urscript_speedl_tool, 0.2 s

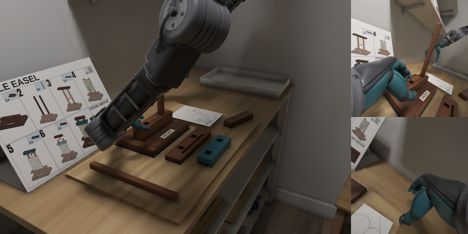R 10 363 1219, 0 100 0, -89 0 45, 72, tips 15 3 125, 21 91 126, 4 91 125, -12 91 122. L -100 414 856, 59 57 57, 51 28 -81, 36, tips 15 -22 124, 21 -72 125, 4 -73 125, -13 -73 121. Base. Camera 531, 0 42 91, 100 -1 0

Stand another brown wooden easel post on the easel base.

speedl(in_tool([0.001, -0.002, 0.012, 0.01, 0.02, 0.11]), a=5) # right
rq_move(63) # right
set_thumb([0.000, 0.000, 0.000]) # right
set_index([0.000, 0.000, 0.000]) # right
set_middle([0.000, 0.000, 0.000]) # right
set_ring([0.000, 0.000, 0.000]) # right
speedl(in_tool([-0.052, 0.106, -0.084, -0.60, -0.69, 0.60]), a=5) # left
rq_move(159) # left
set_thumb([0.000, 0.000, 0.000]) # left
set_index([0.000, 0.000, 0.000]) # left
set_middle([0.000, 0.000, 0.000]) # left
set_ring([0.000, 0.000, 0.000]) # left
set_base([0.000, 0.000, 0.00])
